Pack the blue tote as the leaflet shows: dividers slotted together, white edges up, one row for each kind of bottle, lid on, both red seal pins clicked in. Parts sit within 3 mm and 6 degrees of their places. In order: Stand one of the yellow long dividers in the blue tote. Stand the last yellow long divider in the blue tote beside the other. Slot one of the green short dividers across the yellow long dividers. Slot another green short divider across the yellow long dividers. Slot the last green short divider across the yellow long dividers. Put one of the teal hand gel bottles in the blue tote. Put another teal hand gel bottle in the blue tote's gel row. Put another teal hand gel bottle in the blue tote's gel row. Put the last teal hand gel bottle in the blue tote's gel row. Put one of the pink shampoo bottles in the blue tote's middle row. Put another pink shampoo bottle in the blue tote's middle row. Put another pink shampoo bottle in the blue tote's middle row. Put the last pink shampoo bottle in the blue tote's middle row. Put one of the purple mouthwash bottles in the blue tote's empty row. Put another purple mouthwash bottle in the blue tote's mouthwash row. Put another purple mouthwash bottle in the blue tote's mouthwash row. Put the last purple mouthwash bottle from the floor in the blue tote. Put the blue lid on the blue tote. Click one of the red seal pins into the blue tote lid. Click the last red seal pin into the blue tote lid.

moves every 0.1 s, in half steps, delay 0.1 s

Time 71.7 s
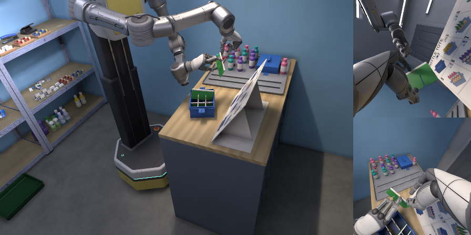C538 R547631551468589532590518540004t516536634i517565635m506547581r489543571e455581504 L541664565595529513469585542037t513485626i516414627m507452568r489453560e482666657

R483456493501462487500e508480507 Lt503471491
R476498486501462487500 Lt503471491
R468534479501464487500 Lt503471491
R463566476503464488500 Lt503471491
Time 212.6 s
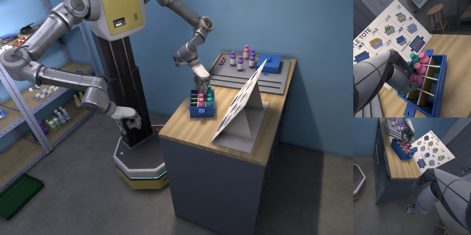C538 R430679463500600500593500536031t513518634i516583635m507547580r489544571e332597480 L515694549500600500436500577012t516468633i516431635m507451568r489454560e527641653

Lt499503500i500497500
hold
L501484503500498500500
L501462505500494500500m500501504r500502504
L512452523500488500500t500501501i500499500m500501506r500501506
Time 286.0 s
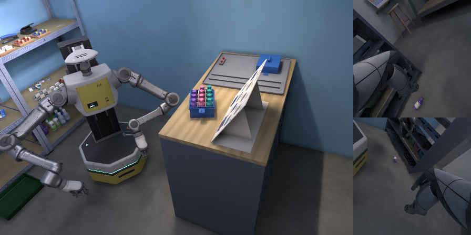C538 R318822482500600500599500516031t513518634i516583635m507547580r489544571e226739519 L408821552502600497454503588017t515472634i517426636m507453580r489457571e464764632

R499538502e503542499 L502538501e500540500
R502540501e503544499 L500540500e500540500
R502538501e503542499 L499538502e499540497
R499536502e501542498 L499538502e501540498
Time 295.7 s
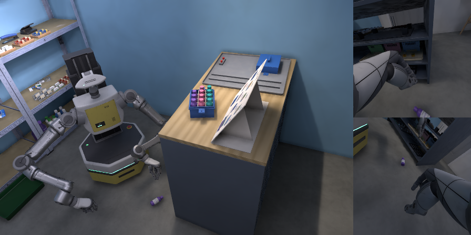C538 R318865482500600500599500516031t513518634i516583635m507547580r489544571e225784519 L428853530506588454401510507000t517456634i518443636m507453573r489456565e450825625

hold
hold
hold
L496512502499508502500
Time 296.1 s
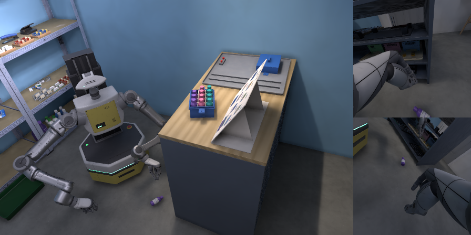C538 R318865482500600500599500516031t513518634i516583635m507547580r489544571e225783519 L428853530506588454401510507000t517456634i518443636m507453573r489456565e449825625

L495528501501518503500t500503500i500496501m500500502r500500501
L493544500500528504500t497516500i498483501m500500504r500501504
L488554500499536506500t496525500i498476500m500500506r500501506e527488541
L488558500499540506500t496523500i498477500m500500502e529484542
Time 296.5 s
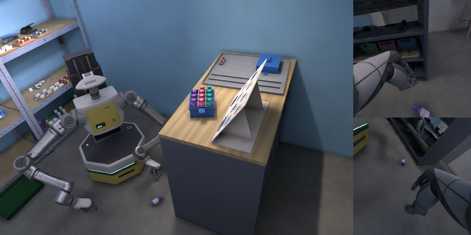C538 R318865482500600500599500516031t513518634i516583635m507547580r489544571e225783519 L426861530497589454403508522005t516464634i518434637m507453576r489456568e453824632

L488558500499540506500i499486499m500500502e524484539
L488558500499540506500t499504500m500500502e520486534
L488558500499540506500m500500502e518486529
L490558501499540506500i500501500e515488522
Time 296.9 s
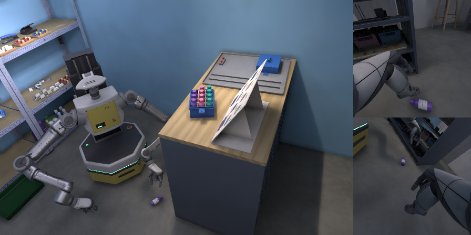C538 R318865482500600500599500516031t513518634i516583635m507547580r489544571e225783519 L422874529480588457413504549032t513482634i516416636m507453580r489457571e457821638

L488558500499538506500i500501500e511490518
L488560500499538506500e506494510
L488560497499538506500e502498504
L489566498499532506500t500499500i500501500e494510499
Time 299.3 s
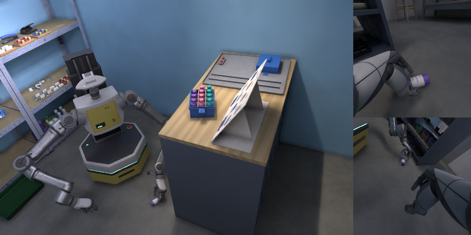C538 R318865482500600500599500516031t513518634i516583635m507547580r489544571e225783519 L418913530458586472443500582030t513481634i516417636m507453580r489457571e448831640

L500526500
L500524500t500499500i500503500
L498514499t501496500i500506500
L500506500
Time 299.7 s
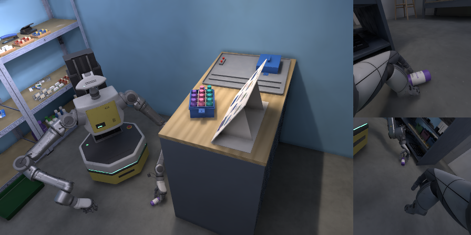C538 R318865482500600500599500516031t513518634i516583635m507547580r489544571e225783519 L418918530458586472443500582028t514480634i516420636m507453580r489457571e444835640

Lt501496500i500506500
Lt501496500i500506500
Lt501496500i500507500
Lt501496500i500507500
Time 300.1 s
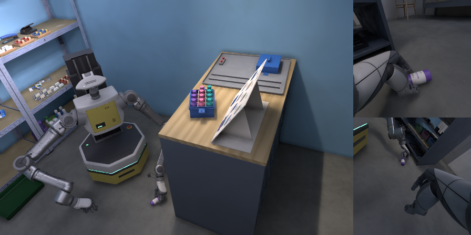C538 R318865482500600500599500516031t513518634i516583635m507547580r489544571e225783519 L418919530458586472443500582021t514476634i516425636m507453580r489457571e443835640

Lt500495499i500507498
Lt501484496i502517495m500500497r500500497
Lt502474492i504526490
L500494500t503470491i505527490m500500496r500500497
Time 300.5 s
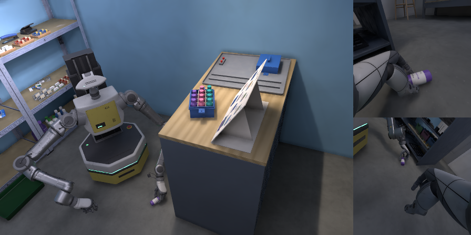C538 R318865482500600500599500516031t513518634i516583635m507547580r489544571e225783519 L418919530458586472443500582019t514475634i516428635m507453578r489457569e443835640

L500476500t503470491i505528490m500500497r500500497
L500454500t503471491m500500497r500500497
L502442501t503471491i502528489m500500497r500500497e543460497
L502438501t503471491m500500497r500499497e545456494
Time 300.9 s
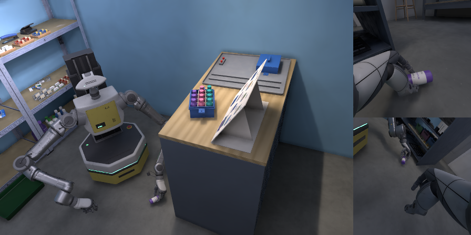C538 R318865482500600500599500516031t513518634i516583635m507547580r489544571e225783519 L418911530458586471443500582018t515474634i520428636m507453574r489457566e449830640

L502436501501500498500t503471491m500500497r500499497
L502436504502502497500t503471491m500500497r500499497
L507436508504504489500t504471491m500500497r500499497
L510438515506506481500t504471491m500500497
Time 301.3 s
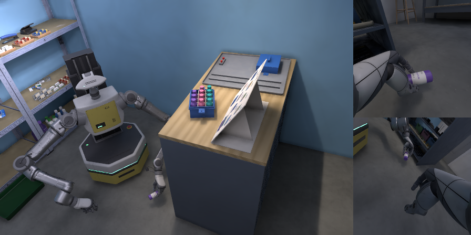C538 R318865482500600500599500516031t513518634i516583635m507547580r489544571e225783519 L419897531462588473444501583018t515474634i520428636m507453570r489455562e458820640

L513446521509508475500t504471491m500499498r500499499e542440483
L514456524510510471500t504471491m500499498r500498499e537442480
L516460525511510469500
L516462525511510469500
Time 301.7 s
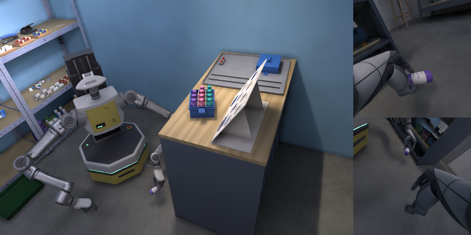C538 R318865482500600500599500516031t513518634i516583635m507547580r489544571e225784519 L423888536480596481450507586018t515474634i520428636m507452568r489453560e466809637

L515462527512510470500
L516462525511510469500
L516462525511510469500e515460481
L516464525512508468500e513462477
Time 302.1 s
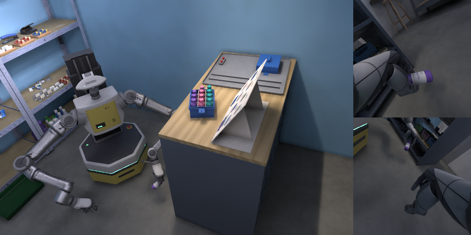C538 R318865482500600500599500516031t513518634i516583635m507547580r489544571e225783519 L427880542501599489458511590018t515474634i520428636m507452567r489453560e470800634

L516464525512508468500
L516464525511510469500
L516464525511510469500
L515464527512508468500
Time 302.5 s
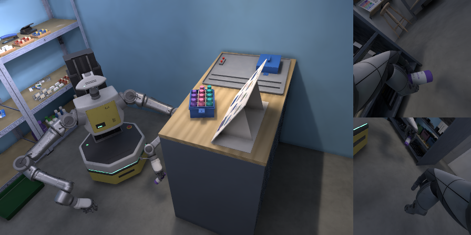C538 R318865482500600500599500516031t513518634i516583635m507547580r489544571e225783519 L431872548523597495467512594018t515474634i520428636m507452567r489453560e472794631

L515464527512508468500t507471490
L516466525512510468500t507471490e505476482
L516466525511510469500t507471491e504476481
L516466525511508469500t507471491e503480483
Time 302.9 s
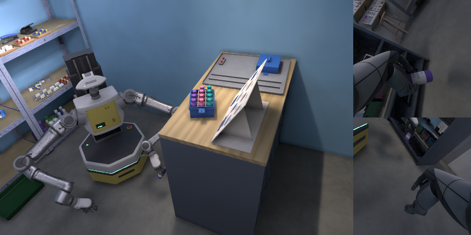C538 R318865482500600500599500516031t513518634i516583635m507547580r489544571e225783519 L435865554545589500476512596018t515474634i520428636m507452567r489453560e473789629

L517466526512508468500t508471491
L515466527512508468500t508471491
L515466527512508468500t508471491
L515468527512508468500t508471491
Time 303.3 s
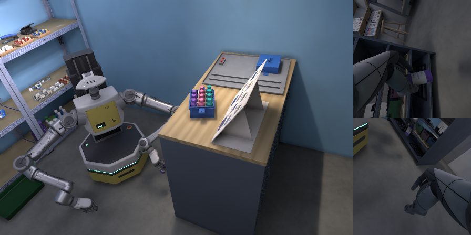C538 R318865482500600500599500516031t513518634i516583635m507547580r489544571e225783519 L440857560564576503485508598018t515474634i520428636m507452567r489453560e473786626

L516470528511508469500t509471491
L517468526511508469500t509471491e501484487
L514470524510508471500t509471491
L511474520508508474500t509471491
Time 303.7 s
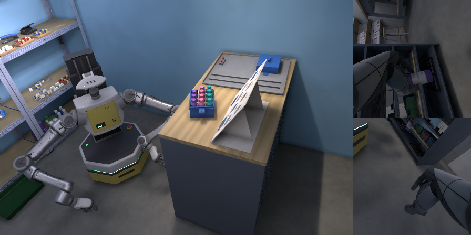C538 R318865482500600500599500516031t513518634i516583635m507547580r489544571e225783519 L444850566580560504493503600018t515474634i520428636m507452567r489453560e473783625

L511480518507506479500t510471491
L510484515507502483500t510471491
L505490507503500490500t510471490
L501496503t510471490
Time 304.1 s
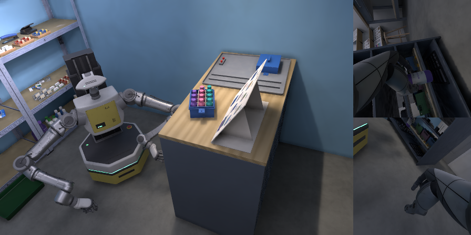C538 R318865482500600500599500516031t513518634i516583635m507547580r489544571e225783519 L446846569586550504496500600018t515474634i520428636m507452567r489453560e474783624

Lt510471490
Lt511471491
L499498502t510473492i500527490
L500494504496500500500t511476493i500524491
L499488506491500499500t511478494i501521493
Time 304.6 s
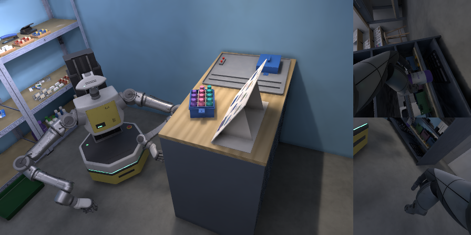C538 R318865482500600500599500516031t513518634i516583635m507547580r489544571e225783519 L446846569587550504496500600018t515474634i516428635m507452567r489453560e474783625

L499486506489500498500t511479495i503519495
L500488504490500497500t510481495i502519495
Lt509482496i502518495
L501498503498500499500t509483496
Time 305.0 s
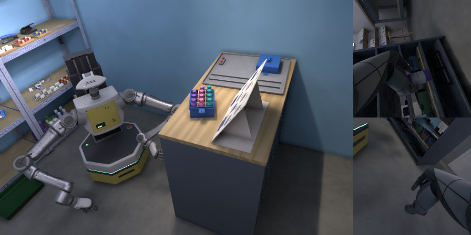C538 R318865482500600500599500516031t513518634i516583635m507547580r489544571e225783519 L446844570587549500496507600018t515473634i516426636m507452567r489453560e474783626

Lt509484496
Lt508484496i502518495
L500496500t508484496i502517495
R502496501 L500494500t508484496
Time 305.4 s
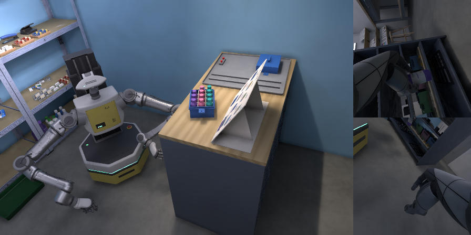C538 R318865482500600500599500516031t513518634i516583635m507547580r489544571e225783519 L446844570587549500496507600019t515473634i516426636m507452567r489453560e474783626

R500490500e503492499 L500490500t508484497e500486496
R500482500e503484499 L500482500t508484497e499480495
R499474502e503478499 L499476502t508484497e499476497
R501470503e503474499 L499472502t508484497e500472500
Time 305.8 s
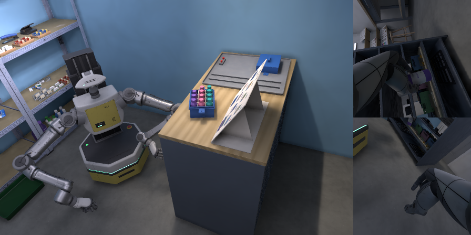C538 R318862482500600500599500516031t513518634i516583635m507547580r489544571e225780519 L446840570587549500496507600019t515474634i516427636m507452567r489453560e474780625

R500462500e503466499 L499464502t508484497e500464500
R500458500e503460499 L500458500t508484496e500458500
R500452500e501456498 L500452500t508484496e500454500
R500446500e501454498 L499446502t508484496e502452501
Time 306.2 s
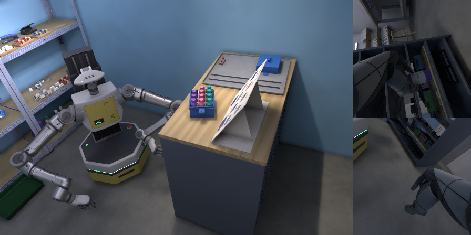C538 R318853482500600500599500516031t513518634i516583635m507547580r489544571e225771519 L446832570587549500496507600019t515474634i516427636m507452567r489453560e474771625

R499444502e498452499 L499444502t508484497e502450501
R499448502e501454498 L500448500t507484497e502452501
R502452501e503456499 L500452500t507484497e500454500
R502452501e503458499 L501452503t507484496e500454500
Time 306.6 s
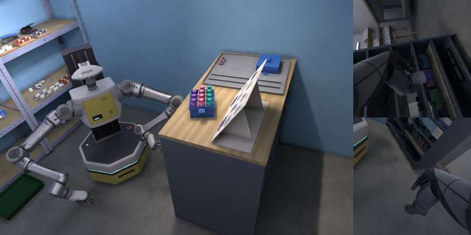C538 R318842482500600500599500516031t513518634i516583635m507547580r489544571e225761519 L446820570587549500496507600019t515474634i516427636m507452567r489453560e474761626

R499452502e503458499 L501454503t507484496e500454500
R499454502e503458499 L500456500t507484496e500456500
R500454500e503458499 L500456500t507484497e499456497
R500454500e503458499 L499454502t507484497e501456498
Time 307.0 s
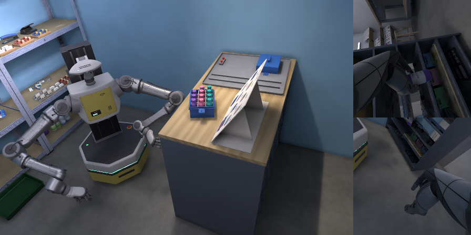C538 R318832482500600500599500516031t513518634i516583635m507547580r489544571e225751519 L446811570587549500496507600019t515474634i516427636m507452567r489453560e474751626

R500456500e503460499 L499456502t507484497e500458500
R501456503e503458499 L499454502t507484496e500456500
R501454503e503456499 L500452500t507484496e500454500
R499450502e501454498 L500452500t507484496e500454500
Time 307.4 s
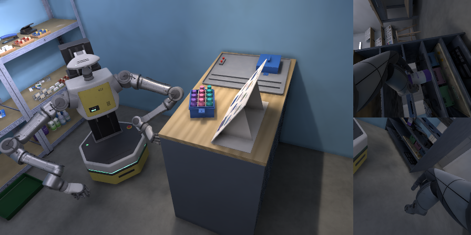C538 R318823482500600500599500516031t513518634i516583635m507547580r489544571e225742519 L446801570587549500496507600019t515474634i516427636m507452567r489453560e474741626

R500454500e503458499 L501456503t506484496e500456500
R500454500e503458499 L499454502t506484497e500454500
R500452500e503456499 L499452502t506484497e501454498
R499452502e501458498 L500454500t506484497e501456498
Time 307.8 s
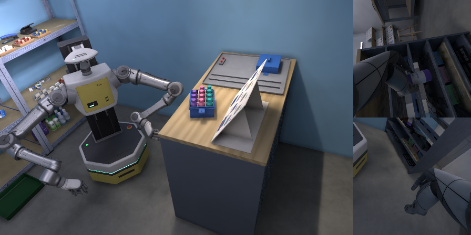C538 R318813482500600500599500516031t513518634i516583635m507547580r489544571e225732519 L446791570587549500496507600019t515474634i516427636m507452567r489453560e474731626

R501460503e503464499 L502460501t506484496e500462500
R501458503e503464499 L499458502t506484496e500460500
R500458500e503460499 L499458502t506484496e498458499
R500454500e503458499 L499456502t506484496e500456500
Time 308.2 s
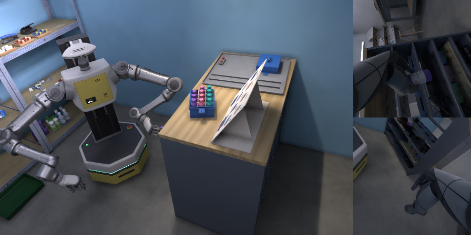C538 R318804482500600500599500516031t513518634i516583635m507547580r489544571e225723519 L446782570587549500496507600019t515474634i516427636m507452567r489453560e474723626

R499454502e503458499 L501454503t506484496e500454500
R499450502e501456498 L499450502t506484496e501452498
R499454502e503458499 L500454500t506484497e501456498
R502456501e504460498 L500456500t505484497e500458500
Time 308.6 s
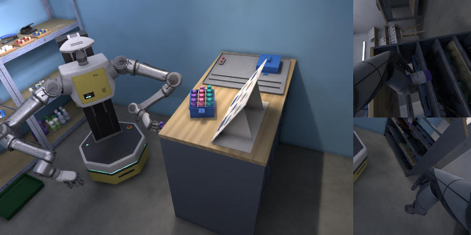C538 R318794482500600500599500516031t513518634i516583635m507547580r489544571e225713519 L446773570587549500496507600019t515474634i516427636m507452567r489453560e474713626

R502458501e504460498 L501458503t505484497e500458500
R499456502e503462499 L499458502t505484496e500458500
R499454502e503460499 L499456502t505484496e500456500
R499452502e503456499 L499452502t505484496e500454500
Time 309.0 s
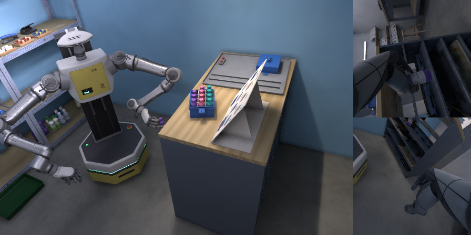C538 R318785482500600500599500516031t513518634i516583635m507547580r489544571e225704519 L446764570587549500496507600019t515474634i516427635m507452567r489453560e474704626

R501452503e504456498 L501452503t505484496e500452500
R501454503e504458498 L502454501t505484496e501454498
R500458500e504462498 L500458500t505484496e501458498
R500458500e503464499 L499460502t505484496e500460500
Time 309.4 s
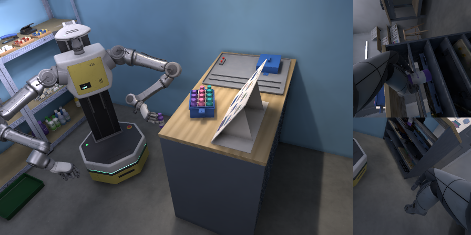C538 R318776482500600500599500516031t513518634i516583635m507547580r489544571e225694519 L446754570587549500496507600019t515474634i516427635m507452567r489453560e474694626

R499458502e503462499 L499458502t505484497e498458499
R501462503e505462499 L499462502t505484497e499458497
R501468503e505466499 L499468502t505484496e499464497
R502472501e504474498 L499474502t505484496e498472499
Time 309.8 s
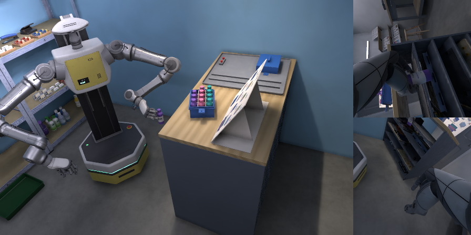C538 R318768482500600500599500516031t513518634i516583635m507547580r489544571e225686519 L446746570587549500496507600019t515474634i516427635m507452567r489453560e474686625

R500478500e503484499 L501480503t504484496e500480500
R499486502e503492499 L501486503t504484496e500488500
hold
hold
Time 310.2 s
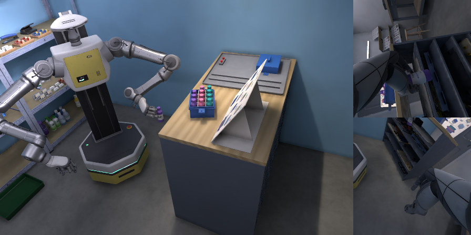C538 R318765482500600500599500516031t513518634i516583635m507547580r489544571e225683519 L446744570587549500496507600019t515474634i516427635m507452567r489453560e474683626

hold
R499494502 L500494500
R499488502e504494498 L499490502e501490498
R502482501e504486498 L499482502e501484498
R502474501e504478498 L499474502e500476500
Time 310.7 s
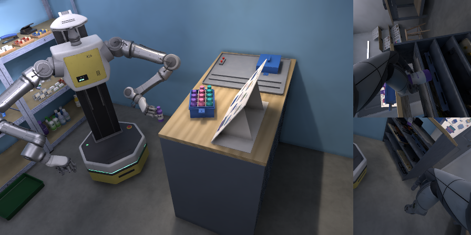C538 R318763482500600500599500516031t513518634i516583635m507547580r489544571e225682519 L446742570587549500496507600019t515474634i516427635m507452567r489453560e474681625

R499466502e503472499 L501468503e500468500
R499458502e503464499 L501460503e500460500
R501454503e504460498 L499454502e500456500
R501448503e504454498 L499448502e500452500
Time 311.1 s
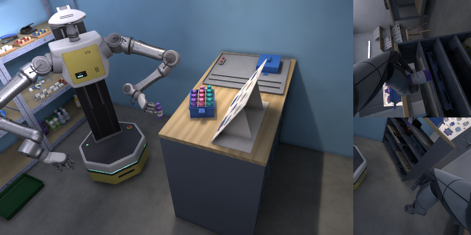C538 R318755482500600500599500516031t513518634i516583635m507547580r489544571e225674519 L446734570587549500496508600019t515474634i516427635m507452567r489453560e474673626

R501444503e501452498 L499446502e502450501
R499446502e501454498 L501448503e500450500
R499450502e504456498 L501450503e501452498
R499454502e504460498 L499454502e501456498
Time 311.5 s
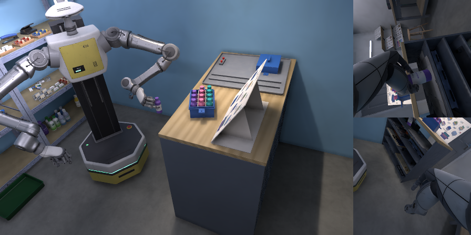C538 R318744482500600500599500516031t513518634i516583635m507547580r489544571e225663519 L446723570587549500496508600019t515474634i516427635m507452567r489453560e474663626

R500458500e504464498 L499458502e500460500
R499458502e504464498 L499458502e500460500
R501458503e504462498 L502458501e500458500
R501460503e504462498 L501460503e501458498
